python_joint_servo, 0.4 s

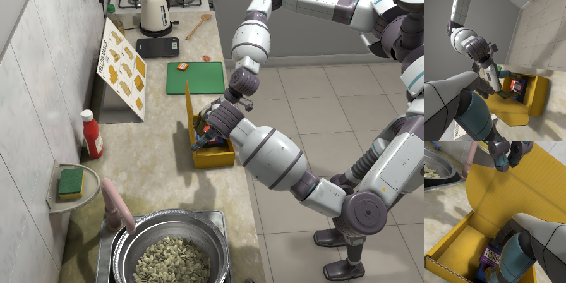R joints 112 34 -112 108 47 -62 87, 723 -30 967, 1 0 -100, 100 8 1, 49, tips 21 23 153, 30 93 155, 6 93 155. L joints 79 43 -47 94 100 -71 -85, 770 130 1135, 52 -25 -82, 40 92 -3, 119, tips 21 14 152, 30 -130 154, 5 -130 154. Torso joints 515. Base. Camera 842 1146 2112, -7 -70 -71, -100 9 1
right.servo_j([1.947, 0.591, -1.949, 1.885, 0.814, -1.084, 1.510])
right.gripper.move(0.049)
right.move_thumb(0.021, 0.023, 0.153)
right.move_index(0.030, 0.093, 0.155)
right.move_middle(0.006, 0.093, 0.155)
left.servo_j([1.383, 0.758, -0.827, 1.648, 1.740, -1.239, -1.479])
left.gripper.move(0.119)
left.move_thumb(0.021, 0.014, 0.152)
left.move_index(0.030, -0.130, 0.154)
left.move_middle(0.005, -0.130, 0.154)
torso.move(0.515)
base.move(0.000, 0.000, 0.000)

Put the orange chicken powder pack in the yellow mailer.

right.servo_j([2.042, 0.717, -1.951, 1.957, 0.919, -1.009, 1.316])
right.gripper.move(0.059)
right.move_thumb(0.021, 0.017, 0.153)
right.move_index(0.030, 0.099, 0.155)
right.move_middle(0.006, 0.099, 0.155)
left.servo_j([1.387, 0.755, -0.829, 1.648, 1.737, -1.240, -1.476])
left.move_thumb(0.022, 0.013, 0.152)
left.move_index(0.029, -0.129, 0.154)
